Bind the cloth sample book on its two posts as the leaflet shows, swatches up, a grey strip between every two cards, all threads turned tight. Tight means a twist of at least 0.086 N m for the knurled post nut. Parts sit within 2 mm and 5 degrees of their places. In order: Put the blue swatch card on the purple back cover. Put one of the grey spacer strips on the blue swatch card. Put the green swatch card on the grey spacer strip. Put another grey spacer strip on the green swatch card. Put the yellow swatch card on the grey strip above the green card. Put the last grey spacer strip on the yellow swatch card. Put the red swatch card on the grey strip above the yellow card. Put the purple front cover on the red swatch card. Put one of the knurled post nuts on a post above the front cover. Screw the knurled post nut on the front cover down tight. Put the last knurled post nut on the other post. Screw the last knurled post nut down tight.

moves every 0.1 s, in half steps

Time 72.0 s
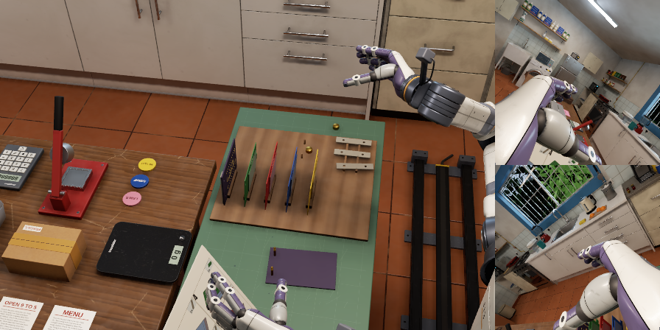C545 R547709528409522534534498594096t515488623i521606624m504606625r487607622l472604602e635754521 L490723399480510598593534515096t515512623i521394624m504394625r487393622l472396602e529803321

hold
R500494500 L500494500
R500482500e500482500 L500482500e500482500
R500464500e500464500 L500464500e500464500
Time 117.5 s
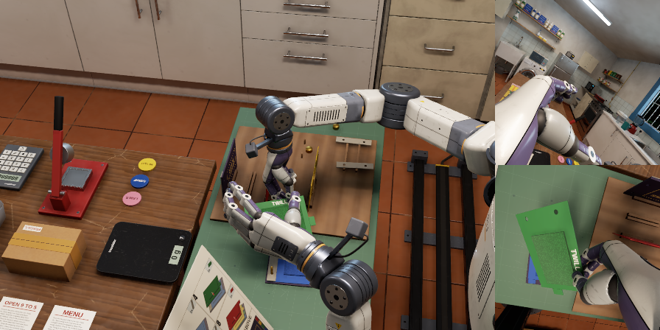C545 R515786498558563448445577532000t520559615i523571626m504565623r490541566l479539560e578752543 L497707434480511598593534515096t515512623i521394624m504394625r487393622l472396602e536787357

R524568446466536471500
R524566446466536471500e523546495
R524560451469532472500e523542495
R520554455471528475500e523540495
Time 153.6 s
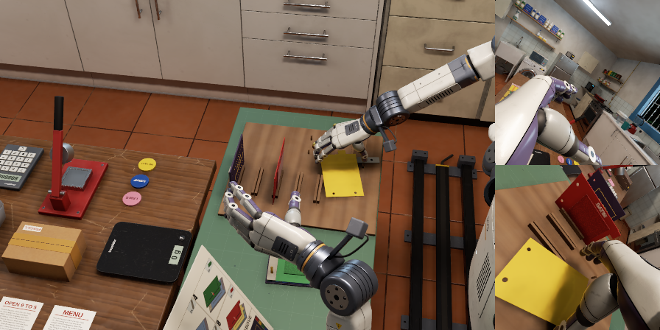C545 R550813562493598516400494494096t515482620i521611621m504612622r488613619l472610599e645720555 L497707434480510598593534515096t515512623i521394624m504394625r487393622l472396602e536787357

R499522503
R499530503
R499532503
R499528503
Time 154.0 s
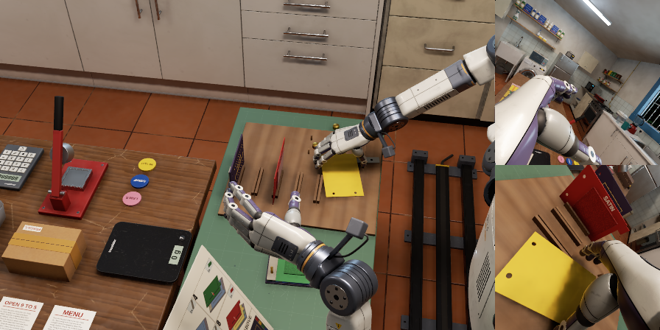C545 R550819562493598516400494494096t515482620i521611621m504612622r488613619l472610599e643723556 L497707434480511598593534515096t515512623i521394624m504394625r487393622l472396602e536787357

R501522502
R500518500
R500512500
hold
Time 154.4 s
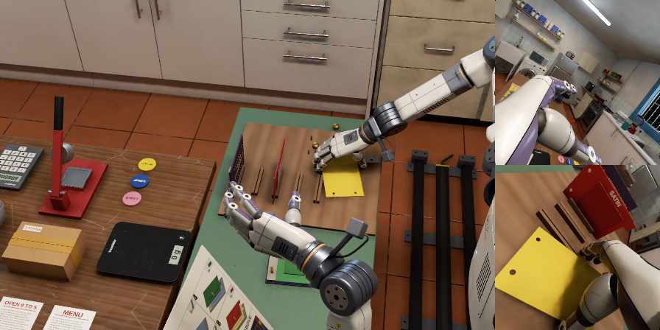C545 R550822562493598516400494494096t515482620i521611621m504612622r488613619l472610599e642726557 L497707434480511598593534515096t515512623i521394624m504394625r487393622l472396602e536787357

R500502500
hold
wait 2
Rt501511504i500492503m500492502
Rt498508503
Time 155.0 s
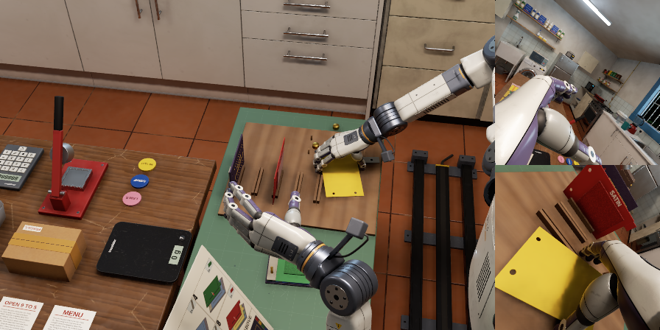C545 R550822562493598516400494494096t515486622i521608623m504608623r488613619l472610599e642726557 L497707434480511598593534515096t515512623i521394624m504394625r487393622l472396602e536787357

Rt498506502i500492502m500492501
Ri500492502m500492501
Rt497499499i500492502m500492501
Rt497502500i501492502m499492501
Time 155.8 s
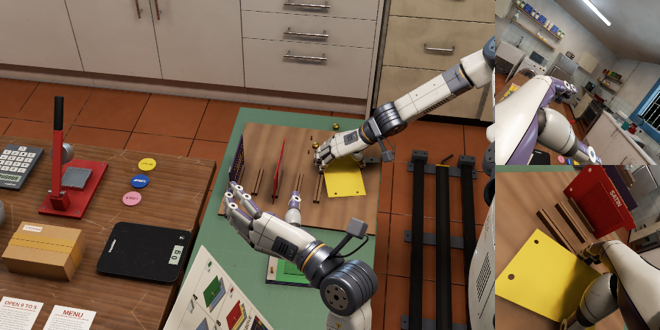C545 R550822562493598516400494494096t512486621i522600624m503600624r488613619l472610599e642726557 L497707434480510598593534515096t515512623i521394624m504394625r487393622l472396602e536787357

hold
hold
hold
R500498500
R500494500
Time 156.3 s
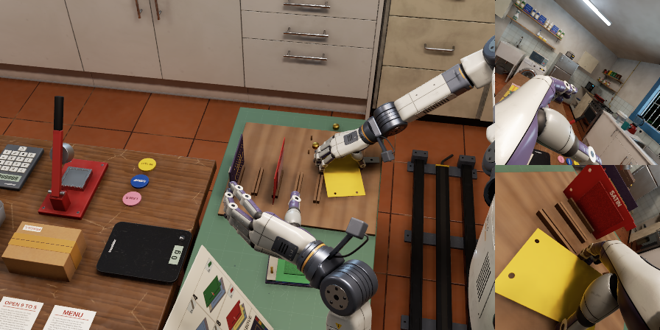C545 R550822562493598516400494494096t513487621i521600624m503601624r488613619l472610599e642726557 L497707434480511598593534515096t515512623i521394624m504394625r487393622l472396602e536787357

R500490500
R500488500
R500486500
R500488500
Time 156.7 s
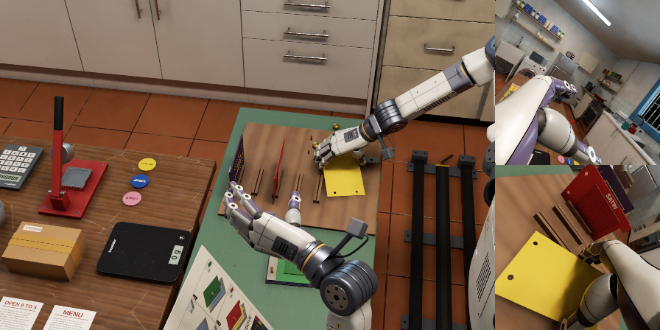C545 R550819562493598516400494495096t513487621i521601624m503600624r488613619l472610599e643724556 L497707434480510598593534515096t515512623i521394624m504394625r487393622l472396602e536787357

R500490500
hold
hold
hold
R500500496
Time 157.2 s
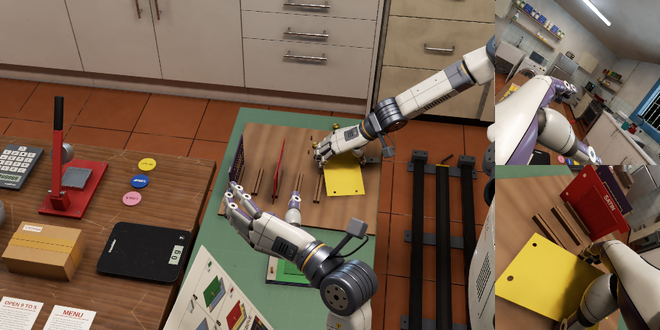C545 R550818562493598516400494494096t513487621i521601624m503600624r488613619l472610599e643724556 L497707434480511598593534515096t515512623i521394624m504394625r487393622l472396602e536787357

R501500490
R501500483498502501500
R503500475498504501500
R505500466496506500500
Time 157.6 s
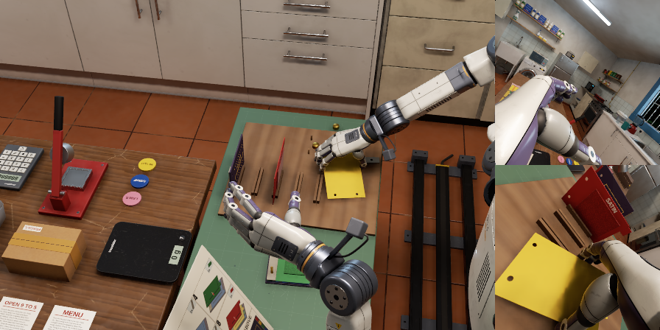C545 R550819559493599515400493496096t513487621i521601624m503600624r488613619l472610599e644724556 L497707434480511598593534515096t515512623i521394624m504394625r487393622l472396602e536787357

R507500465496508500500
R511502463496508500500
R515504463497508502500
R519504465497508502500
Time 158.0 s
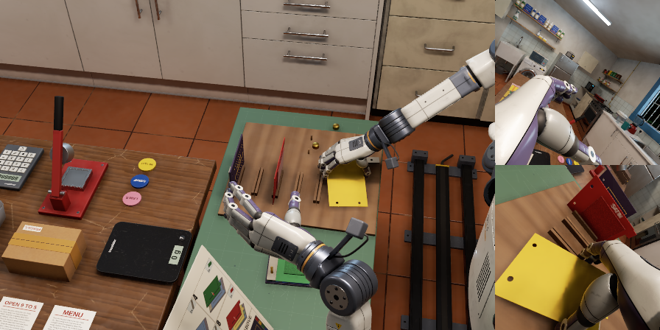C545 R552819551493599513400493502096t513487621i521601624m503600624r488613619l472610599e646724556 L497707434481510598593534515096t515512623i521394624m504394625r487393622l472396602e536787357

R522504466494510501500
R525506468494510501500
R528508474494510501500
R532510479494510501500
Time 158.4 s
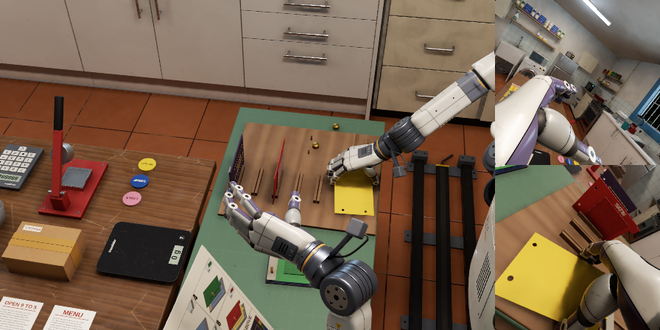C545 R557820545492599509401492509096t513487621i521601624m503600624r488613619l472610599e649724555 L497707434481510598593534515096t515512623i521394624m504394625r487393622l472396602e536787357

R534510479493512500500
R534510482494510501500
R533510485494510501500
R531510489496508500500
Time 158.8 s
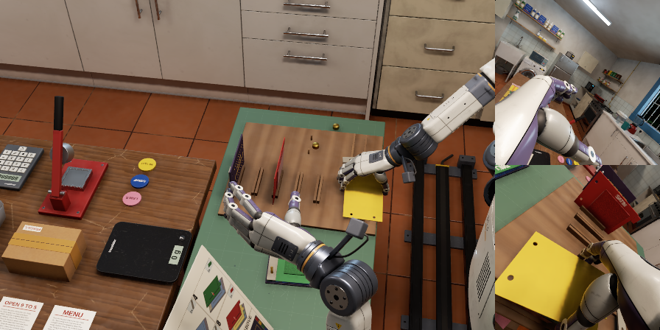C545 R564822541492600505402491517096t513487621i521601624m503600624r488613619l472610599e652723553 L497707434481510598593534515096t515512623i521394624m504394625r487393622l472396602e536787357

R527510491497508499500
R520510495497506499500
R515508498
R509508499
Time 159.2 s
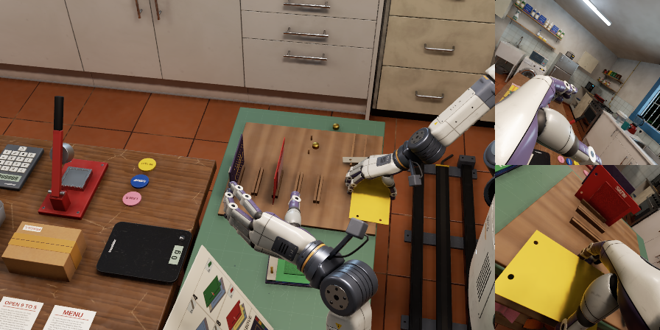C545 R568824540492600504403492521096t513487621i521601624m503600624r488613619l472610599e655723552 L497707434480511598593534515096t515512623i521394624m504394625r487393622l472396602e536787357

hold
R502504499
R500504500500500500500t501509503i500495501m500494500
Rt502512503i500496501
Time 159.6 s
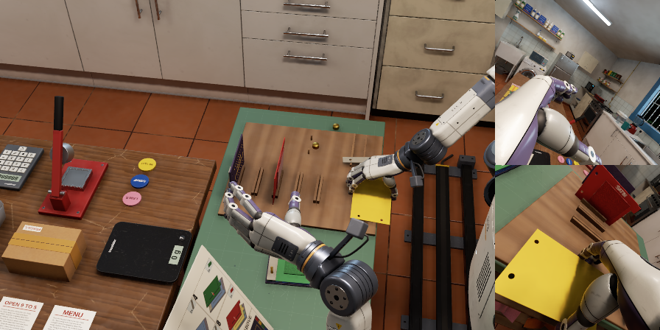C545 R569824540492600504403491521096t513487621i521601624m503600624r488613619l472610599e655723552 L497707434480510598593534515096t515512623i521394624m504394625r487393622l472396602e536787357

Rt502514504
Rt501514504
Rt500515504i500496502
Rt500516504
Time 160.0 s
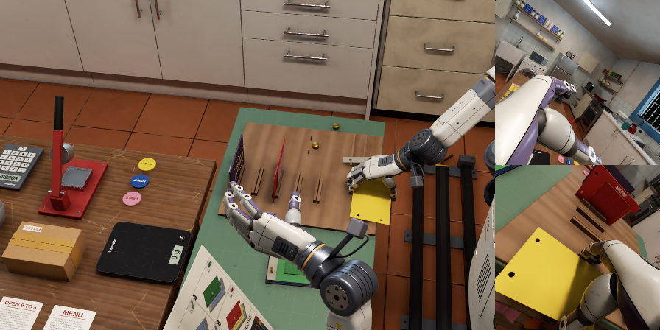C545 R569824540492600504403491521096t514487622i521602624m503601624r488613619l472610599e655723552 L497707434480510598593534515096t515512623i521394624m504394625r487393622l472396602e536787357

Rt500509502i500495501m500495500
Rt500503500i500498500m500498500
R500502500t500498499i500500499m500501500r500501499l500501499
Rt500497498i500503499m500503500r500504498l500503497
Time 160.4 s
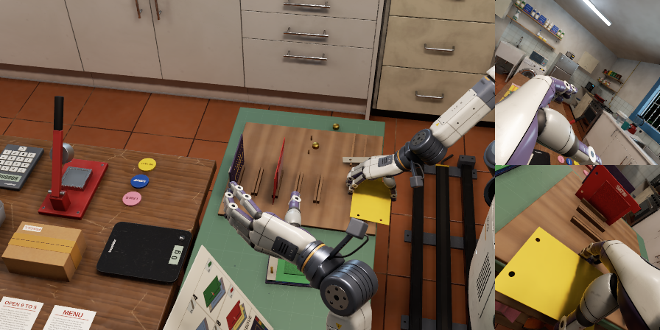C545 R569824539492600504403491521096t514487622i521603624m503601623r488613618l472610599e655723552 L497707434480510598593534515096t515512623i521394624m504394625r487393622l472396602e536787357

Rt500494497i500502501m500505501r500506496l500505496
Rt500489494i500514495m500516496r500509494l500505496
Rt500492495i500510495m501517494r500503497l499503498
Rt501498499i500506496m501510496r500498501
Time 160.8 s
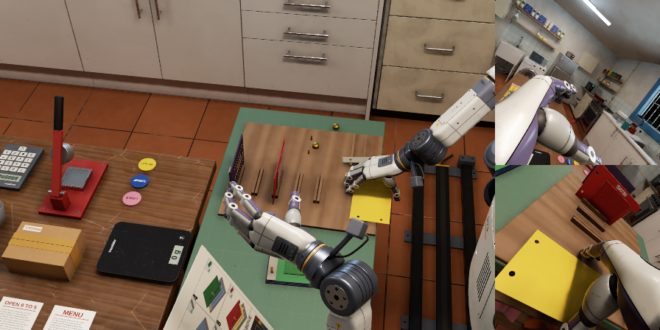C545 R569825539492600504403491521096t514476617i521612622m503615621r487621613l472614595e655723552 L497707434480510598593534515096t515512623i521394624m504394625r487393622l472396602e536787357

Rt501503502i500505497m501500500r500494504l500499501
Rt500504502i500505497
Rt501502501i500505497m500497501l500499501
Rt500501500
hold
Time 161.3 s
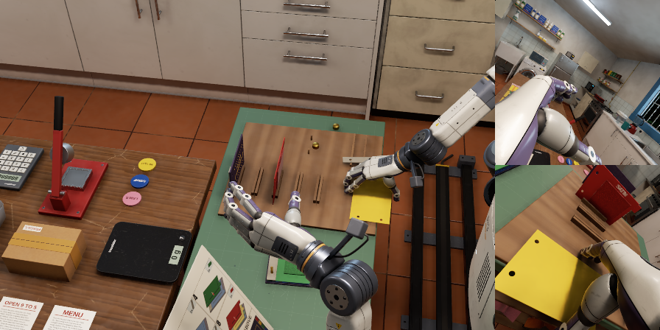C545 R569825539492600504403492521096t515480619i521613621m504615620r488615617l472612597e655723552 L497707434480510598593534515096t515512623i521394624m504394625r487393622l472396602e536787357

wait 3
R500498500
hold
hold
R498496501
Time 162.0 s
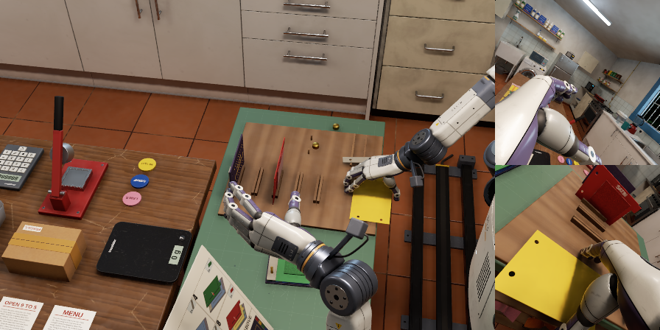C545 R569824539492600504403492521096t515480618i521613621m504615620r488615617l472612597e655723552 L497707434480510598593534515096t515512623i521394624m504394625r487393622l472396602e536787357

R498488501
R500476500
R502466499
R500458500
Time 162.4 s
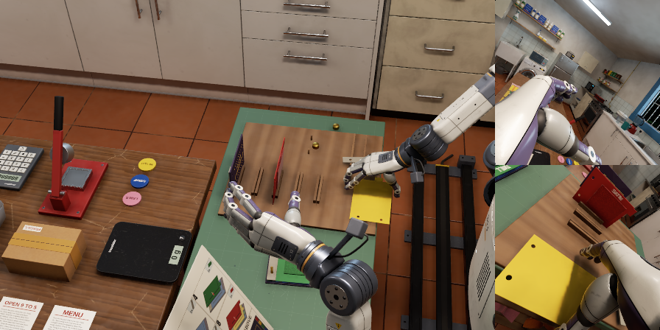C545 R569820540492600504403492521096t515480618i521613621m504615620r488615617l472612597e657720551 L497707434480511598593534515096t515512623i521394624m504394625r487393622l472396602e536787357

R500454500
R500462500
R500476500
R500490500
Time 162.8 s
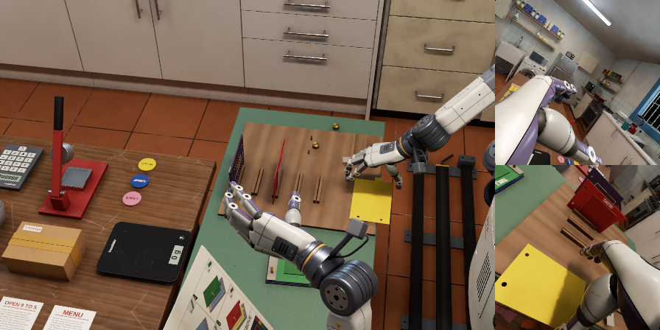C545 R569813539492600504403492521096t515480618i521613621m504615620r488615617l471612597e659714549 L497707434480510598593534515096t515512623i521394624m504394625r487393622l472396602e536787357

hold
R500500500
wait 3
Rt500502501i501501499m500499501r500491502l500499501
Rt500504503i502497501m501496502r500460500l502478510
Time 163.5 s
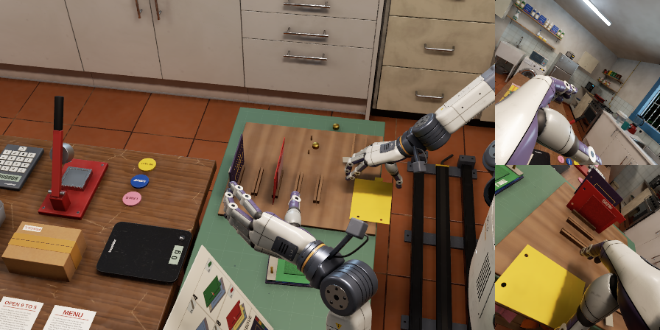C545 R569812540492600504403492521096t515480619i521612621m504614621r488613618l471612597e659714549 L497707434480510598593534515096t515512623i521394624m504394625r487393622l472396602e536787357

Rt500507504i503495502m502493504r501434478l505443503
Rt500507504i502496502m502493504r502438454l507430475
Rt500505502r504465455l506451453
Rl504482460
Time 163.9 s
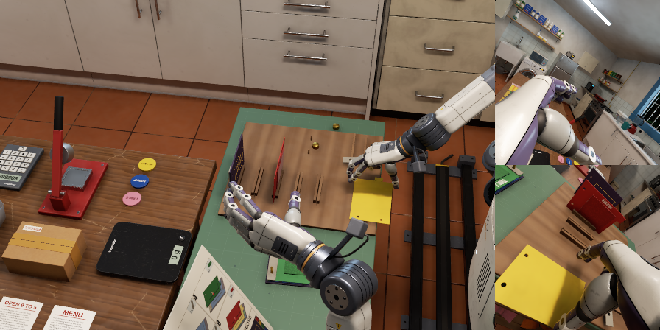C545 R569812540492600504403492521096t515487623i523605625m506607625r490541579l478539579e659714549 L497707434480510598593534515096t515512623i521394624m504394625r487393622l472396602e536787357

Rr500499492l501499484
Rr500500494l500501496
Rr500500498
Rr500500498
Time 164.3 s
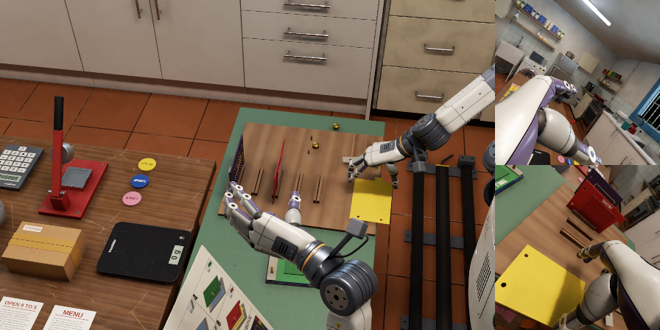C545 R569812540492600504403492521096t515488623i523606624m506606625r490540569l479539561e659714549 L497707434480511598593534515096t515512623i521394624m504394625r487393622l472396602e536787357

Rr500500498l500500499
R502500499498502501500t500516501i500487501m500489500
R504502500492508502500t500517501i500486501m500488500
R512504500482520501500t500515501i500487500m500488500
R521506497471532501500t500513500i500490500m500488500
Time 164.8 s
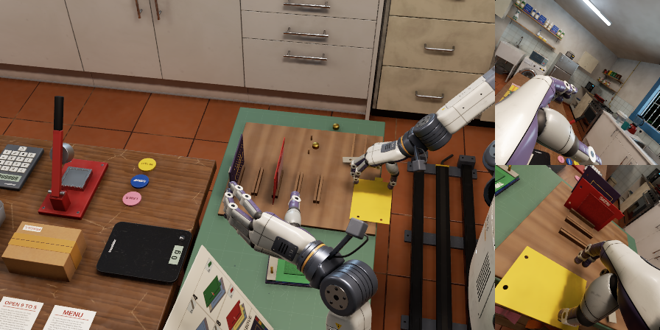C545 R569812539491600500404491525077t515502624i523593626m506596625r490540567l478539560e660714548 L497707434480511598593534515096t515512623i521394624m504394625r487393622l472396602e536787357

R527506495462544502500t500515500i500488500m500488500
R532504495454552502500t500514500i500488500m500488500
R534500494451554504500t500512500i500489500m500488500
R535498495448556503500t500508500i500488500m500488500
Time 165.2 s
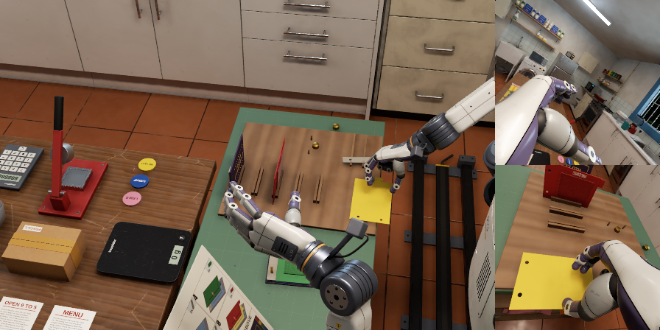C545 R576813537484595472420504559045t515519624i523578625m506580625r490540567l478539560e666714545 L497707434481511598593534515096t515512623i521394624m504394625r487393622l472396602e536787357

R534498494448556503500t500501500i500495500m500489500
R532498495450556502500t500502500i500495500m500495500
R532498495451554504500t500499500m501500500
R532498495450556502500t501506499i500495499m500499499r500501498l500500499
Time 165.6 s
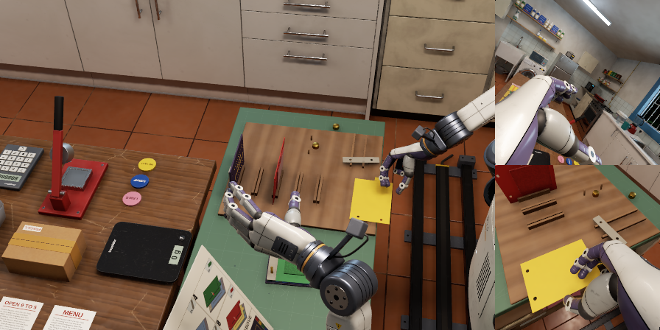C545 R581812535469582452444525579033t515522624i523571626m506571625r490540567l478539560e672712540 L497707434481510598593534515096t515512623i521394624m504394625r487393622l472396602e536787357

R532500495450556502500t500502500i500498500r500501499
R532504495450556502500t501508499i500496499m500494499r500501498l501500498
R531508498451554504500t499500500i500501500m500500501r500500501l501500500
R529514499451556504500t500498500i500502500m500500501
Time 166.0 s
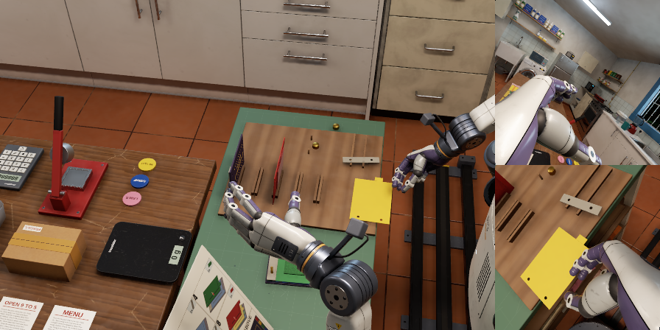C545 R587812534442559443480557579024t516528624i523567625m506568625r490541565l479539558e676710537 L497707434481510598593534515096t515512623i521394624m504394625r487393622l472396602e536787357

R531522498450556502500l500500501
R529528499451554504500
R529534499451552504500
R527538498455550504500
